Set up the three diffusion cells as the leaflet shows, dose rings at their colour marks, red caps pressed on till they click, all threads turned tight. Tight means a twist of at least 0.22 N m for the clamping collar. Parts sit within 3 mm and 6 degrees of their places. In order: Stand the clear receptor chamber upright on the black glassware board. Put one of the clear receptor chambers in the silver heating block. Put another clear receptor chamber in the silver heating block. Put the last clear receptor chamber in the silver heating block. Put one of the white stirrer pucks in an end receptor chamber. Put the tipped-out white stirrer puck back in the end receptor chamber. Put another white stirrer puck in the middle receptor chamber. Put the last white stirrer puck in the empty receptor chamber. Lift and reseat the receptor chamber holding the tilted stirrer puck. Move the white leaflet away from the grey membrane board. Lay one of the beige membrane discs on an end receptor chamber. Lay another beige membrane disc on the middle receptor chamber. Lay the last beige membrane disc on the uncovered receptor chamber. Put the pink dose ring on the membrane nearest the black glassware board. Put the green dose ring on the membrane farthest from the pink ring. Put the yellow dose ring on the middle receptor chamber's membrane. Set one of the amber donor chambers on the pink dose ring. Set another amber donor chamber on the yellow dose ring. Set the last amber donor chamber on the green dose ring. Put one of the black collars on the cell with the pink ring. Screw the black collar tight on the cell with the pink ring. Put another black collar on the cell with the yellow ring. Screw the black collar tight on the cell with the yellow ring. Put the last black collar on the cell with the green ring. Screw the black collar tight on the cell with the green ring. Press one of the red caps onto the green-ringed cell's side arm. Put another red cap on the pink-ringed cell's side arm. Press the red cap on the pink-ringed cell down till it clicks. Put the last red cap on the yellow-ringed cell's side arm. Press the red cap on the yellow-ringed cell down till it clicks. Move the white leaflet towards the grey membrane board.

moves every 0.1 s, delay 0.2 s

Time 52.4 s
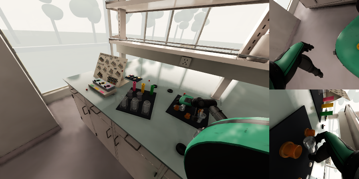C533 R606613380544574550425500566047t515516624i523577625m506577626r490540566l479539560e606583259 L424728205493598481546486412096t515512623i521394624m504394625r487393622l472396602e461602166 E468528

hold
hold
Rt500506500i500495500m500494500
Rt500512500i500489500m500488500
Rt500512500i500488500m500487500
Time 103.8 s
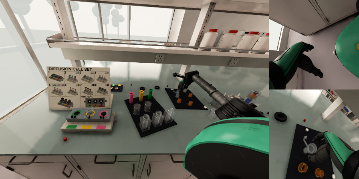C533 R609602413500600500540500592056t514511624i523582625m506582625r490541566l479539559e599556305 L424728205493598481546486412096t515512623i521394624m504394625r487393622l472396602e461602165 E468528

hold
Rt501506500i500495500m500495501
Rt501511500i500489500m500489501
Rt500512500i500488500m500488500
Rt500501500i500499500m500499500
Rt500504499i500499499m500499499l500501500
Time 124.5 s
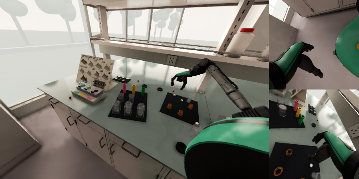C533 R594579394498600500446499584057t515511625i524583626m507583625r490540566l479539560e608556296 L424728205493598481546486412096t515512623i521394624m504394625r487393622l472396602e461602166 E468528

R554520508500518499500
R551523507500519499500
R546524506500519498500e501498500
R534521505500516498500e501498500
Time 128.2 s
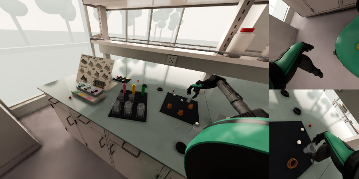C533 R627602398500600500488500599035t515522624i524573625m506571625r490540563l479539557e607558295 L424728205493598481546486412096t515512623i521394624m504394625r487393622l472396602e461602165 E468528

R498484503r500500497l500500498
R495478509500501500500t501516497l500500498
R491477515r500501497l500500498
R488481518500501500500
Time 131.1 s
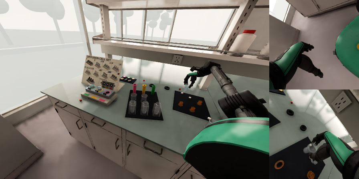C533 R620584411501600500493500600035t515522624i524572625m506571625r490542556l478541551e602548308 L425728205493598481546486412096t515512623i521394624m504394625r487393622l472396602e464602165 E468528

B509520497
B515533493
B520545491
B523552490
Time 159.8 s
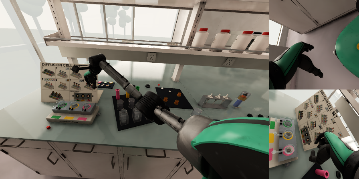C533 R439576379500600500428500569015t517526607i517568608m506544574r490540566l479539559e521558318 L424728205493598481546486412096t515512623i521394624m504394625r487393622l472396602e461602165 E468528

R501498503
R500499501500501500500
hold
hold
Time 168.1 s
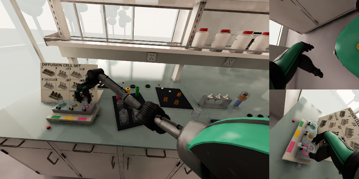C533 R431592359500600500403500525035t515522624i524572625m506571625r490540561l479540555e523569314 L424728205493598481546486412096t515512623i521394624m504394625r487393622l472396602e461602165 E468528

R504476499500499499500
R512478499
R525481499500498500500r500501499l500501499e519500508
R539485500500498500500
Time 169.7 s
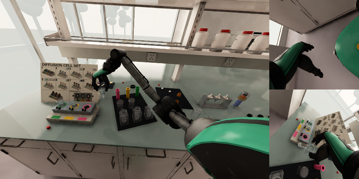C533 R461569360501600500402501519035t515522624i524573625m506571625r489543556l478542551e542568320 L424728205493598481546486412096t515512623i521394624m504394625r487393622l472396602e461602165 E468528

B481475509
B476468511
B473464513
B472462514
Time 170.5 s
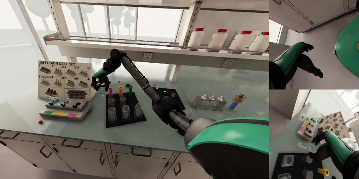C533 R461569360501600500402501519035t515522624i524573625m506571625r489543556l478542551e542568320 L424728205493598481546486412096t515512623i521394624m504394625r487393622l472396602e461602166 E468528

B489485506
B494493503
B494494503
B488488507
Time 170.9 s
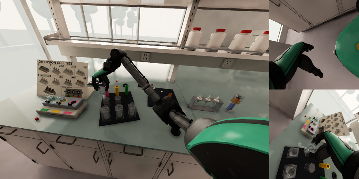C533 R460569360500600500402500519035t515522624i524573625m506571625r489543556l478542551e541568320 L423728205492598481546486412096t515512623i521394624m504394625r487393622l472396602e460602166 E468528

R502499499 B481479512
B475471515
B471466518
B469464520
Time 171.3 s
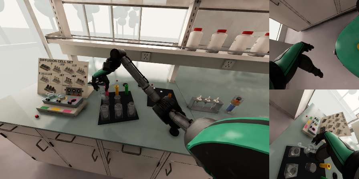C533 R461569360501600500402501519035t515522624i524573625m506571625r489543556l478542551e545568320 L425729205493598481546486412096t515512623i521394624m504394625r487393622l472396602e465602165 E468528

B469465520
B470467519
B474471517
B479476513
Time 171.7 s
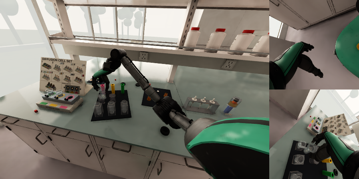C533 R461569360501600500402501519035t515522624i524573625m506571625r489543556l478542551e543568320 L424728205493598481546486412096t515512623i521394624m504394625r487393622l472396602e463602165 E468528

Rt503516497i498489498 B486484508
B493492504
B495495504
B488490509
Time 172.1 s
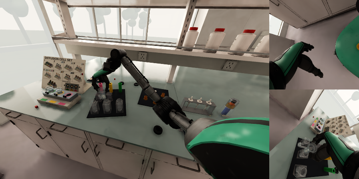C533 R460569360500600500402500519035t515522624i524573625m506571625r489543556l478542551e541568320 L423728205492598481546486412096t515512623i521394624m504394625r487393622l472396602e460602166 E468528

B479482515
B472475519
B468470522
Rt501517496m500495499 B465467525
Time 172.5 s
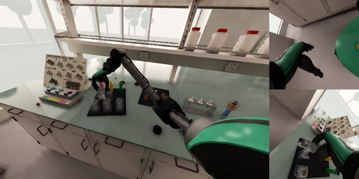C533 R461570360501600500402501519035t516522624i523573625m506571624r489543556l478542551e545568320 L425729204493598480546486412096t515512623i521394624m504394625r487393622l472396602e465602164 E468528

B464467526
B466469525
B470473522
B476478517
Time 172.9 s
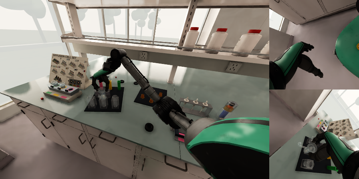C533 R461569360501600500402501519035t516522624i523573625m506571625r489543556l478542551e543568320 L424728204493598481546486412096t515512623i521394624m504394625r487393622l472396602e464602164 E468528

B484486511
B493494505
Rt500517496
hold
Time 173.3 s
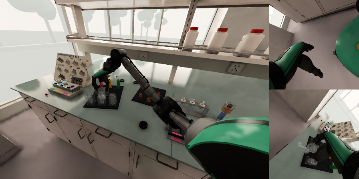C533 R460569360500600500402500519035t516522624i523573625m506571625r489543556l478542551e541568321 L423728205492598481546486412096t515512623i521394624m504394625r487393622l472396602e460602166 E468528

hold
hold
R513505500500499501500
R523512501
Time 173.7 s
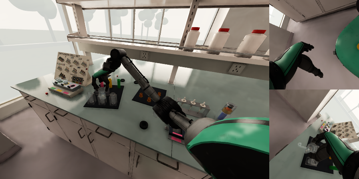C533 R461569360501600500402501519035t515522624i523573625m506571625r489543556l478542551e542568320 L424728205493598481546486412096t515512623i521394624m504394625r487393622l472396602e461602165 E468528

R534519502499498501500
R541521502499497501500
R546523503499497501500
R547523503499497501500
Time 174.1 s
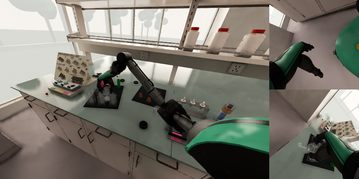C533 R471575360499600500401499517035t515522624i523573625m506571625r489543556l478542551e554574317 L424728205493598481546486412096t515512623i521394624m504394625r487393622l472396602e461602165 E468528

R546523503498496501500
R544522503498496501500
R536518502498496501500
R527513502499497500500
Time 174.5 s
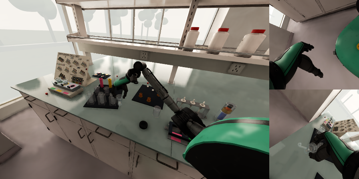C533 R490584361497600498401497512035t515522624i523573625m506571625r489543556l478542551e569579311 L424728205493598481546486412096t515512623i521394624m504394625r487393622l472396602e461602165 E468528

R516508501499498500500
R509504501
R503502500499499500500
R501500500
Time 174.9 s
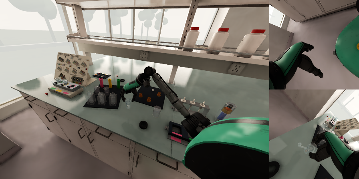C533 R500589362496600497400496508035t515522624i523573625m506571625r489543556l478542551e575580308 L424728205493598481546486412096t515512623i521394624m504394625r487393622l472396602e461602165 E468528

hold
hold
hold
hold
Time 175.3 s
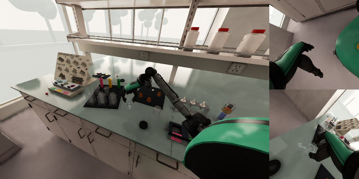C533 R501590362496600496400496508035t515522624i523573625m506571625r489543556l478542551e575579308 L424728205493598481546486412096t515512623i521394624m504394625r487393622l472396602e461602165 E468528

hold
R499500500
hold
hold
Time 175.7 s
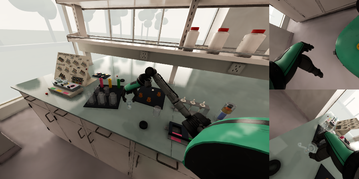C533 R501590362496600496400497508035t515522624i523573625m506571625r489543556l478542551e575579308 L424728205493598481546486412096t515512623i521394624m504394625r487393622l472396602e461602165 E468528

hold
R500506500
R499514500501500500500
R499519500
R499520500t503516496
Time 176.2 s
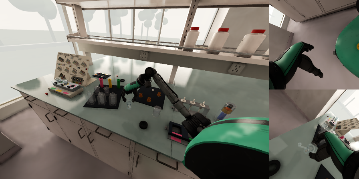C533 R500592362496600496400496508035t515522624i523573625m506571625r489543556l478542551e575580308 L424728205493598481546486412096t515512623i521394624m504394625r487393622l472396602e461602165 E468528

R500517500
R500513499
R500508499
R500505499
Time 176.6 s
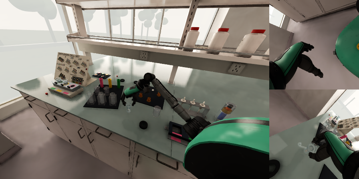C533 R500599362496600497400497508035t516522624i523573626m506571625r489543556l478542551e576582306 L424728205493598481546486412096t515512623i521394624m504394625r487393622l472396602e461602165 E468528

hold
hold
hold
R500500500
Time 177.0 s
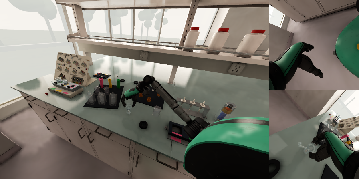C533 R500601362496600497400497508035t516522624i523573626m506571625r489543556l478542551e576583305 L424728205493598481546486412096t515512623i521394624m504394625r487393622l472396602e461602165 E468528

R500502500t500516497i499489498
R500504500
R500504500500501500500
R500504500
R500504500
R500504500
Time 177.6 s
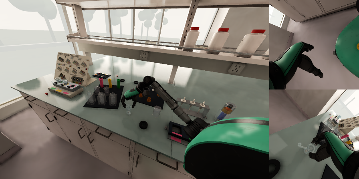C533 R500603362496600497400496508035t515522624i524572626m506571625r489543556l478542551e576584304 L424728205493598481546486412096t515512623i521394624m504394625r487393622l472396602e461602165 E468528

R500504500
Rt503517496
R500499500
hold
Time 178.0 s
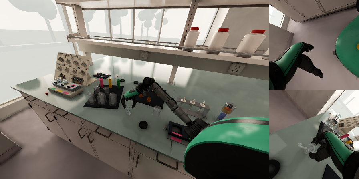C533 R500604362496600497400496508035t514522624i524572626m506571625r489543556l478542551e576584304 L424728205493598481546486412096t515512623i521394624m504394625r487393622l472396602e461602166 E468528

hold
hold
hold
hold
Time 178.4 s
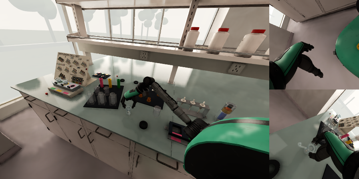C533 R500604362496600497400497508035t515522624i524572626m506571625r489543556l478542551e576584304 L424728205493598481546486412096t515512623i521394624m504394625r487393622l472396602e461602165 E468528

Rt501509498i499494498m500497499
Rt500501500i500499500m500499500
R500500499t500499500i500501500m500501500
Rt500499500i500502500m500502500
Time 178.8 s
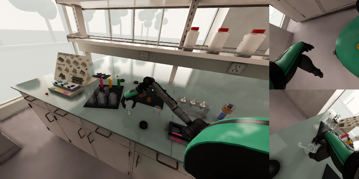C533 R500604362496600497400497508036t515521624i524573625m506571625r489543556l478542551e576584304 L424728205493598481546486412096t515512623i521394624m504394625r487393622l472396602e461602165 E468528

Rt500499500i500502500m500503500
Rt500498500i500503500m500503500
Rt500493500i500507500m500507500r500499502l500499501
Rt500492500i500507500m500508500r500498506l501498505
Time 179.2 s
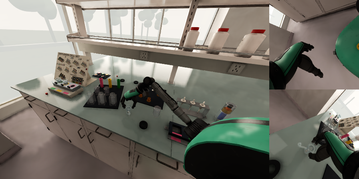C533 R500604362496600497400496508040t515520624i524575626m506573625r489543556l478542551e576584304 L424728205493598481546486412096t515512623i521394624m504394625r487393622l472396602e461602165 E468528

Rr500499504l500499503
Rr501497504l501499505
Rr501498504l501499504
hold
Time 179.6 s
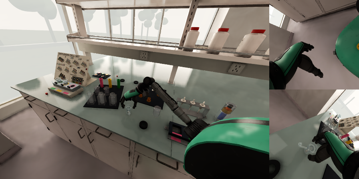C533 R500604362496600497400497508055t515512625i524582626m506582625r490541561l478540555e576584304 L424728205493598481546486412096t515512623i521394624m504394625r487393622l472396602e461602165 E468528

R500497500r500500502l500500502
R500490500r499501501l500500501
R500483500r499501501
R500478500r500501501
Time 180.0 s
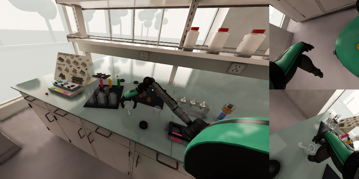C533 R500603362496600497400497508056t515511624i524583626m506582625r491539565l479539559e576583304 L424728205493598481546486412096t515512623i521394624m504394625r487393622l472396602e461602165 E468528

R500480500
R501488500r500500501
hold
R500500500
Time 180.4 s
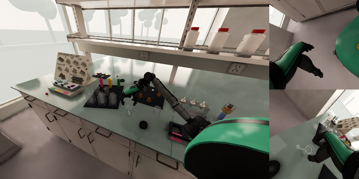C533 R500595362496600497400496508056t515511624i524583626m506582625r490540566l479539559e576581307 L424728205493598481546486412096t515512623i521394624m504394625r487393622l472396602e461602165 E468528

hold
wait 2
Rt500498500i499503500m500496499
Rt500491501i497510501m499480490
Rt500483500i495517500m499466472
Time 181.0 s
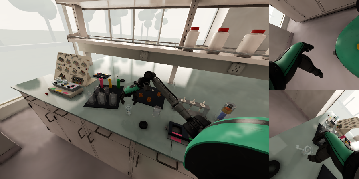C533 R500595362496600497400496508056t515511624i524583626m506582625r490540566l479539559e575581307 L424728205493598481546486412096t515512623i521394624m504394625r487393622l472396602e461602165 E468528

Rt500481498i494517498m500469457
Rt500486498i494512497m501484466
hold
Rm500499494
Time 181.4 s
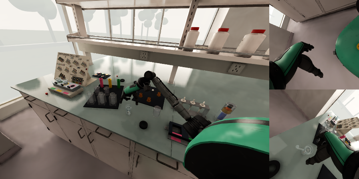C533 R500595362496600497400496508069t515490624i517604624m506544582r490540566l479539559e575581307 L424728205493598481546486412096t515512623i521394624m504394625r487393622l472396602e461602165 E468528

Rm500500496
R500499500t500506501i500497501
R499495499504502499500t500512501i500492502
R497490498508504499500t500515501i500489502
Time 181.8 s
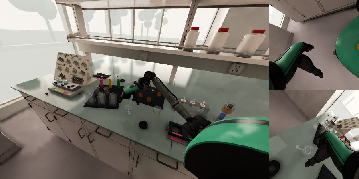C533 R500595362496600497400496508070t515490623i515605624m506544575r490540566l479539559e575581307 L424728205493598481546486412096t515512623i521394624m504394625r487393622l472396602e461602165 E468528

R494486496513507498500t500513500i500487500
R491485495515509497500t500506500i500489500
R488487494517509497500i500495500
R487490493517509496500t500509500i500496500m500500499r500500499
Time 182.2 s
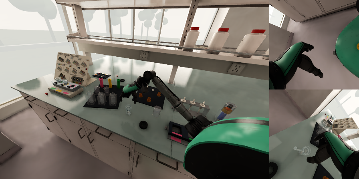C533 R498591361499599511401497515047t515505624i515591625m506544575r490540566l479539559e577581306 L424728205493598481546486412096t515512623i521394624m504394625r487393622l472396602e461602165 E468528

R488493494517509496500t500503500i500499500r500501500
R489495495517510495500t500503500i500497500r500501500
R492500495516510495500t500498500r500500501
R496503496516509494500t500499500
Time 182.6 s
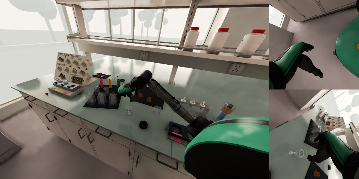C533 R494587360508594534404498528040t515510624i515586625m506544574r490540566l479539559e578581305 L424728205493598481546486412096t515512623i521394624m504394625r487393622l472396602e461602165 E468528

R500507498516509493500
R503508500516509492500
R506510501515510492500
R508511501515510492500
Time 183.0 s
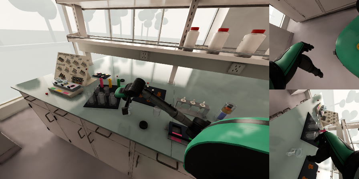C533 R493588360522582552409499540040t515509624i515584626m506544574r490540566l479539559e578582305 L424728205493598481546486412096t515512623i521394624m504394625r487393622l472396602e461602165 E468528

R509512501515509491500
R509512502515509491500
R506509502512508492500
R503506501509506493500
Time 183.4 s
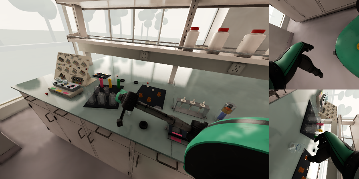C533 R497592361539566564415500552040t515509624i515584626m506544574r490540566l479539559e577584303 L424728205493598481546486412096t515512623i521394624m504394625r487393622l472396602e461602165 E468528

R501503500506504496500
R500501500503502498500
R500500500501501499500
R500500500
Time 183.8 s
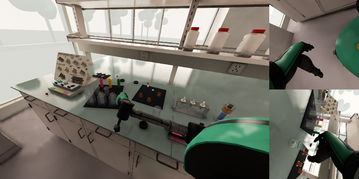C533 R499594361549555567419500559040t515509624i515584626m506544574r490540566l479539559e575586302 L424728205493598481546486412096t515512623i521394624m504394625r487393622l472396602e461602165 E468528

hold
hold
hold
R501506501
R501512501500501500500
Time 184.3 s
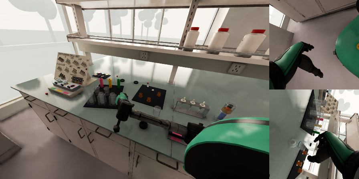C533 R498594361550555567420500559040t515509624i515584626m506544574r490540566l479539559e575586302 L424728205493598481546486412096t515512623i521394624m504394625r487393622l472396602e461602165 E468528

R501517501
R500517500500501500500
R500515500
R500512499
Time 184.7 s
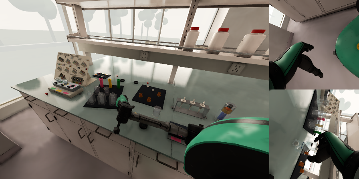C533 R499599361551555567420500560040t515509624i515584626m506544574r490540566l479539559e575587301 L424728205493598481546486412096t515512623i521394624m504394625r487393622l472396602e461602165 E468528

R500507500
R500504500
R500502500
hold
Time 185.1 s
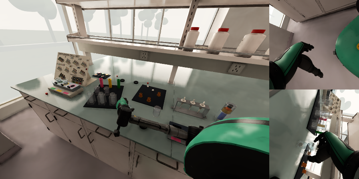C533 R499604361551554567421500561040t515509624i515584626m506544574r490540566l479539559e575588299 L424728205493598481546486412096t515512623i521394624m504394625r487393622l472396602e461602165 E468528

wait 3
Rt500505500i500495500
Rt500511500i500489500
Rt500511500i500488500
Rt500510500i500489500
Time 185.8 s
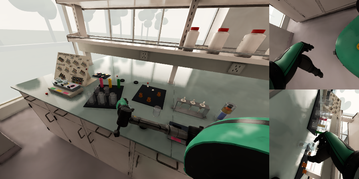C533 R499604361551554567420500561038t515510624i515583626m506544574r490540566l479539559e576588299 L424728205493598481546486412096t515512623i521394624m504394625r487393622l472396602e461602165 E468528

Rt500503500i500494500
Ri500495499r500500499
Rt501510498i502488497m500500498r500500497l500500498
Rt501519495i502481494m501500497l501500497
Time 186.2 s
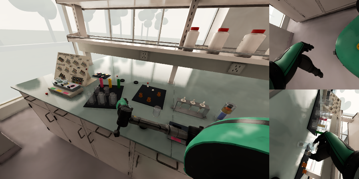C533 R499604361551554567420500561023t515520625i515573626m506543574r490540566l479539559e576588299 L424728205493598481546486412096t515512623i521394624m504394625r487393622l472396602e461602165 E468528

R500497500499500501500t501521495i502481495m501500497r500500497
R500493500496500503500t501523494i502479494m500500497r500500497l501501497
R501491501493501505500m500500497r500500497
R501493501489501508500t501522495m500500497r500500497l500500498
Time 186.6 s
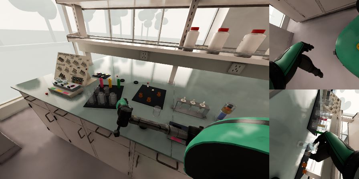C533 R499603361550556566420500561021t515520624i515570625m507544571r490540563l479539557e576588299 L424728205493598481546486412096t515512623i521394624m504394625r487393622l472396602e461602165 E468528

R501494502487500510500m500500497r500500497l500500498
R501495502487500510500
R502496502487500510500m500500497r500501497l500501498
R502497502487500510500
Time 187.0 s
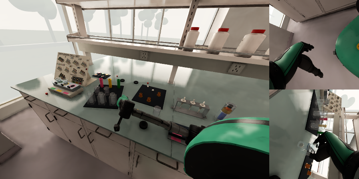C533 R499601362543571556421500561021t515521624i514570625m507544567r490540559l479540553e576587300 L424728205493598481546486412096t515512623i521394624m504394625r487393622l472396602e461602165 E468528

R502497502487500510500
R502498502487500510500m500501498r499501499l500501499
R502499502487500510500
R502499502487500510500
